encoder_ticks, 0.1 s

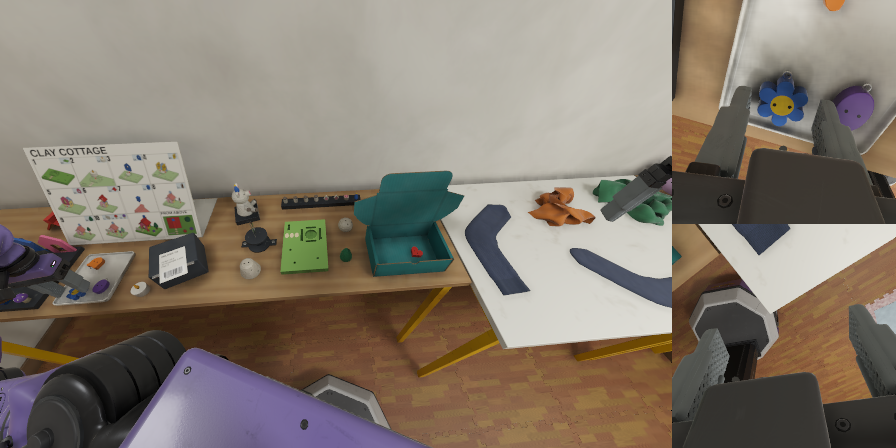R joints 155 -1 -26 77 42 -98 5, 521 -387 1131, 0 0 -100, 0 -100 0, 94. L joints 129 124 73 69 -75 -120 21, 145 785 834, 0 0 -100, 55 -84 0, 49. Torso joints 692. Base. Head 18 49. Camera 124 25 1404, 62 21 -76, 32 -95 0
3817,2033,1756,2921,2521,933,2105,94,3515,3461,2878,2838,1200,680,2287,49,692,0,0,2048,2258,2609

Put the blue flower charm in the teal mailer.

3817,2033,1756,2920,2521,932,2105,94,3525,3466,2855,2831,1181,710,2272,49,692,0,0,2048,2258,2609
